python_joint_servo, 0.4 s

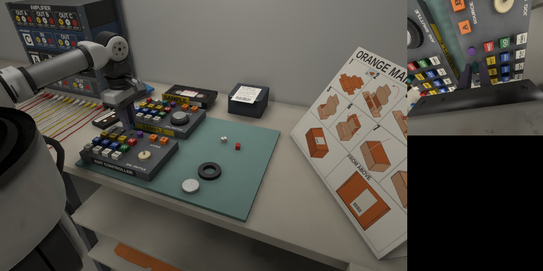R joints -85 88 85 95 92 95 74, 668 325 62, 0 0 -100, -100 -10 0, 17. Torso joints 587. Base. Camera 227 -218 470, 69 45 -57, 52 -85 -4
arm.servo_j([-1.478, 1.531, 1.490, 1.660, 1.602, 1.654, 1.291])
arm.gripper.move(0.017)
torso.move(0.587)
base.move(0.000, 0.000, 0.000)

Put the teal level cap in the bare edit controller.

arm.servo_j([-1.480, 1.536, 1.495, 1.657, 1.601, 1.648, 1.295])
arm.gripper.move(0.000)
torso.move(0.585)
